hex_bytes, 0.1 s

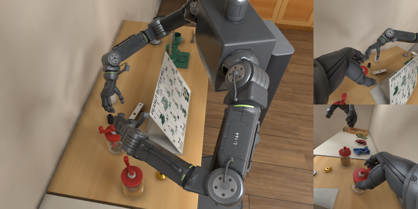R -166 940 828, 39 85 -35, -52 -11 -84, 54, tips 13 6 104, 18 73 105, 3 73 105, -10 74 102, -23 75 92. L -90 833 669, 33 64 69, 91 -1 -42, 60, tips 12 -3 105, 18 -75 106, 4 -75 105, -10 -76 102, -23 -77 91. Base. Camera 1972, 0 75 66, 100 0 0

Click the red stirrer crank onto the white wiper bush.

7967077D07E88A08884408008008008008008008008008008008008007FD80C7F9800800800800800800423800800800800800800800800800800800800800800800800800800
